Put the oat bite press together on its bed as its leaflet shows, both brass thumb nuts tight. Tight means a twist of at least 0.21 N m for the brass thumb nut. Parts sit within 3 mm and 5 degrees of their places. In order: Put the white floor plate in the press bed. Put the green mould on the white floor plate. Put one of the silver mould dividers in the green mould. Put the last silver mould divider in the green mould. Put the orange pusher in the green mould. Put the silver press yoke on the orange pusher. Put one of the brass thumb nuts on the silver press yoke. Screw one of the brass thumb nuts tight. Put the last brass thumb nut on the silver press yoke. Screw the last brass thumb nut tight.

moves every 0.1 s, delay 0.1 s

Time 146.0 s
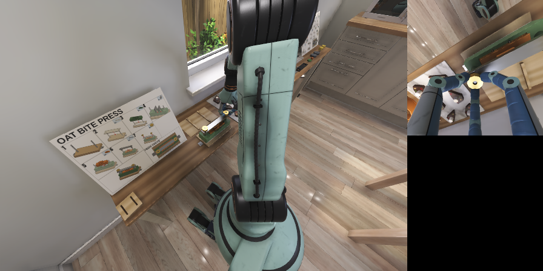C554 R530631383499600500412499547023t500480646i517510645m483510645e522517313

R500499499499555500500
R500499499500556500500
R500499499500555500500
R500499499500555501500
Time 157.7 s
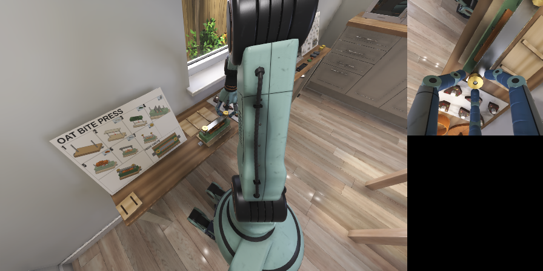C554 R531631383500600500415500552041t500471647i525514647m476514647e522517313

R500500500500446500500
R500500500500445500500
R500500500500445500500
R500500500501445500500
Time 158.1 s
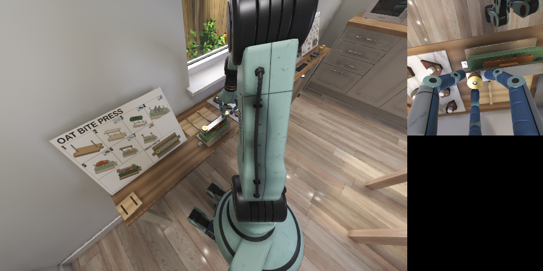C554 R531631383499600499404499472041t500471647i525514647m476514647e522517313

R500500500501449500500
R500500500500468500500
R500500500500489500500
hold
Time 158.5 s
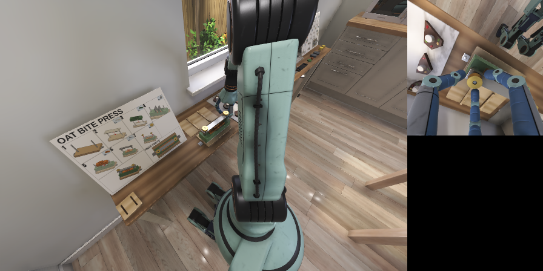C554 R530631383499600500429499430041t500471647i525514647m476514647e522517313

hold
R500500500500502500500t500506500i495497500m506497500
R500500500500504500500t500512500i489494500m511494500
R500500500500506500500t500512500
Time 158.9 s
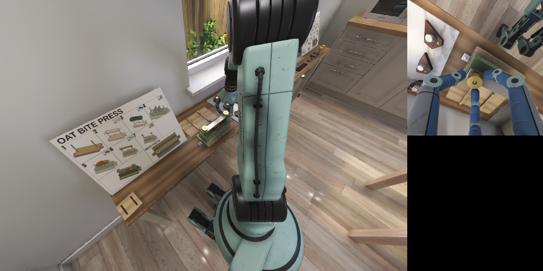C554 R530631383499600500427499432031t500477647i521512647m480512647e522517313

R500500500500511500500t500504499i494497498m506497498
R500500500500529500500t500507496i492495495m510493494
R500501500499546500500t500510494i488493492m513491491
R500500500499553500500t500511495i487494493m513490492
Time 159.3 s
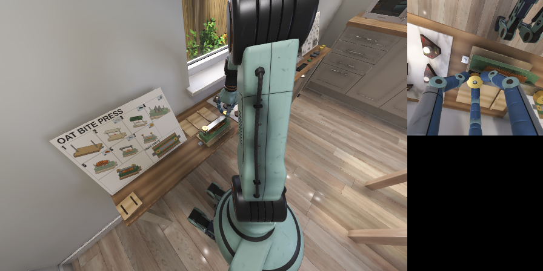C554 R530631383499600500406499467024t500480646i517509646m483511646e522517313

R501499499500555500500t500512494i486493492m515490491
R501499499500556500500t500513494i484492492m516489491
R500499499500555500500i484491491m517488490
R500499500500555500500t500513494
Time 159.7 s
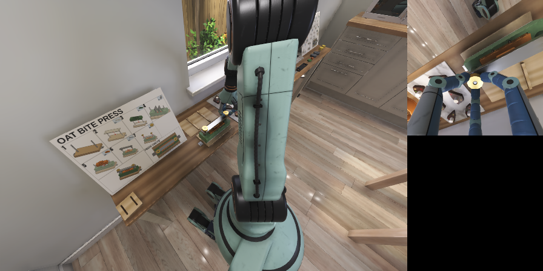C554 R530631383500600500412500548023t500481646i516510646m483511646e522517313

R500499500500556500500
R500499499500555501500
R500499499500555501500
R500499499499555500500
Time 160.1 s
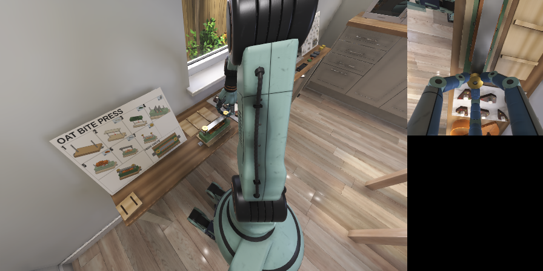C554 R530631383499600500477500597023t500481646i517510646m483511646e522517313

R500499499499556500500
R500499499500555500500
R500499499500554500500
R500499499500555501500
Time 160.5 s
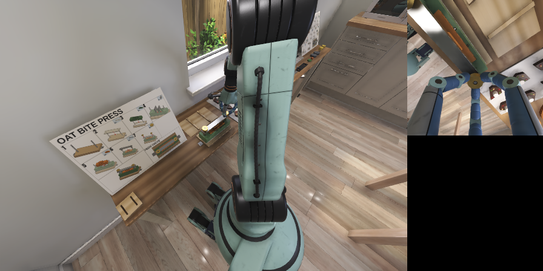C554 R531631383500600499556501583023t500481646i517510646m483511646e522517313

R500499499500555501500m516487490
R500499499500546500500
R500499500500538500500
R500499500500535500500
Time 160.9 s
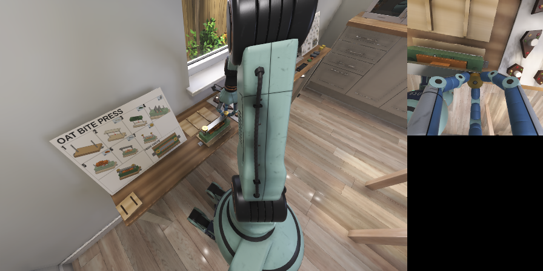C554 R531631383499600499597501526023t500481646i517509646m484511646e522517313

R500499500500535500500t500511495i485494493m513488492
R500499500500534500500t500509496i488496495m510490494
R500499500500534500500t500510495i487496494m511489493
R500499500500535500500t500512495i484495493m512489493
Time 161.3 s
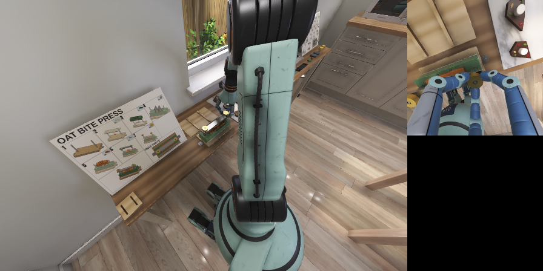C554 R530631383499600499597501474023t500480646i519508646m484509646e522517313

R500499500500534500500t500513494i481494491m514489492
R501499500500534500500t500514493i480495490m514488491
R501499501500533500500
R501499500500525500500i478497490m512487491
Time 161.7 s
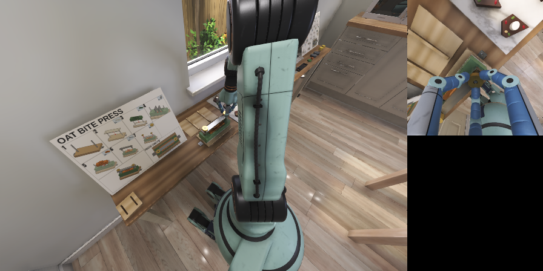C554 R530631383499600500572500431022t500481646i519505645m485511646e522517313

R501499499500517500500t500513494i479500491m512484491
R500499499500513500500
R500499499500512500500i478504492m511481491
R500499499500511500500
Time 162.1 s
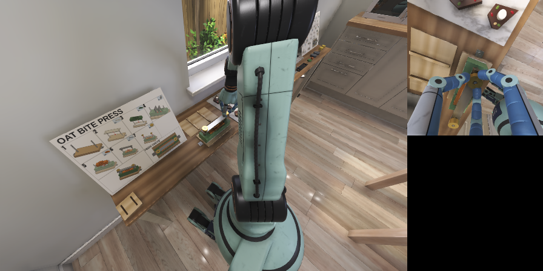C554 R530631383499600500555500416022t500481645i519503645m486513645e522517313

R500499499500511500500i477505491m510480490
R500500500500496500500
Ri477507491m510478490
hold
